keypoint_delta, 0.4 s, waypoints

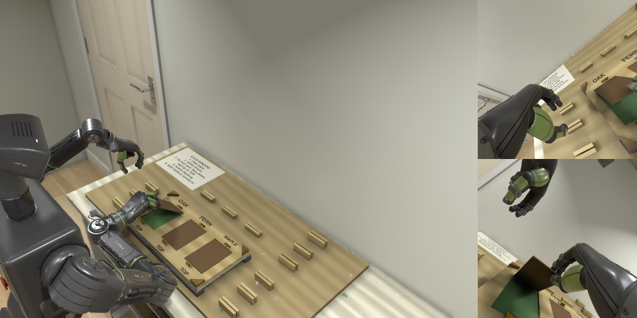R -305 998 1174, 61 57 54, 37 -82 44, 0, tips 15 39 124, 24 53 125, 7 52 125, -10 43 56, -22 42 51. L -407 937 1312, 0 100 1, -75 1 -67, 36, tips 15 -21 124, 24 -73 125, 6 -72 125, -10 -41 66, -21 -39 60. Base. Camera 1977, -1 57 82, 100 2 0

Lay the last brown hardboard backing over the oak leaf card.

R510503506458551461470552474t500495500i500505500m500505500r500499501l500500500 L500500500506500506492500494t501493500i499506500m501504500r500500500l500500499 B500500500
